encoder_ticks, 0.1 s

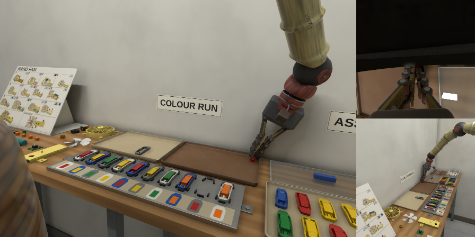R joints 28 56 23 54 32 52 -46, 741 -254 34, 19 37 -91, -2 -93 -38, 3. Torso joints 288. Base. Camera 85 -257 267, 90 38 -22, 40 -92 4
2371,2686,2309,2665,2410,2635,1521,3,288,0,0,2048

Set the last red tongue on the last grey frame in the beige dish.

2369,2685,2311,2667,2410,2632,1521,7,288,0,0,2048
